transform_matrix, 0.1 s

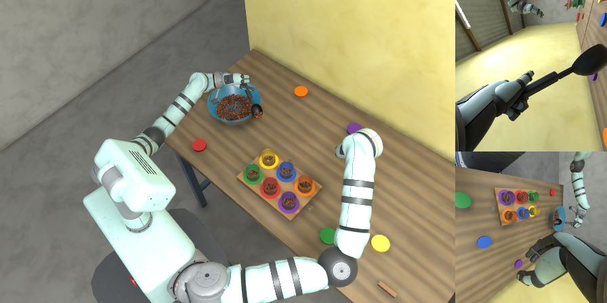R 617 -215 328, 61 -20 -77, -23 88 -41, 26, tips 13 20 104, 17 59 105, 4 59 105. L 680 321 206, 85 -22 -47, -18 72 -67, 0, tips 55 -80 66, 19 -34 51, 4 -35 46. Base. Camera 58 -500 1292, 26 49 -83, 76 -63 -13
right matrix: -0.757 -0.231 0.612 0.617 -0.430 0.881 -0.200 -0.215 -0.492 -0.414 -0.766 0.328; gripper: 0.026; thumb: 0.013 0.020 0.104; index: 0.017 0.059 0.105; middle: 0.004 0.059 0.105
left matrix: -0.487 -0.185 0.854 0.680 -0.657 0.721 -0.219 0.321 -0.576 -0.667 -0.472 0.206; gripper: 0.000; thumb: 0.055 -0.080 0.066; index: 0.019 -0.034 0.051; middle: 0.004 -0.035 0.046
base: 0.000 0.000 0.000

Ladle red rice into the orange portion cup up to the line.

right matrix: -0.757 -0.231 0.612 0.617 -0.429 0.881 -0.199 -0.215 -0.493 -0.413 -0.766 0.328; thumb: 0.012 0.020 0.105
left matrix: -0.610 -0.039 0.791 0.680 -0.562 0.726 -0.397 0.245 -0.559 -0.687 -0.465 0.201; thumb: 0.054 -0.080 0.067; index: 0.020 -0.036 0.048; middle: 0.004 -0.039 0.044
